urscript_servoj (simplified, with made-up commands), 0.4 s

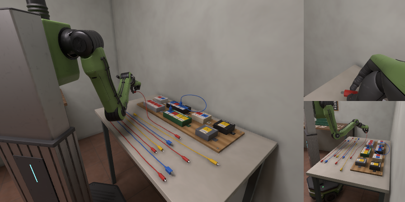R joints 5 9 118 -68 36, 549 -200 930, 37 21 -90, 86 -45 25, 1, tips 15 35 124, 17 57 125, 6 45 63, -10 38 58. Torso joints 735. Base. Camera -501 -531 1258, 92 17 -36, 17 -99 -2
servoj([0.0838, 0.1619, 2.0641, -1.1938, 0.6287])
rq_move(252)
set_thumb([0.015, 0.035, 0.124])
set_index([0.017, 0.057, 0.125])
set_middle([0.006, 0.045, 0.063])
set_ring([-0.010, 0.038, 0.058])
set_torso([0.735])
set_base([0.000, 0.000, 0.0000])

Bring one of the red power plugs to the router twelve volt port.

servoj([0.1004, 0.4266, 2.0743, -1.2483, 0.4305])
rq_move(255)
set_thumb([0.017, 0.052, 0.118])
set_index([0.018, 0.041, 0.118])
set_base([0.000, 0.000, 0.0001])
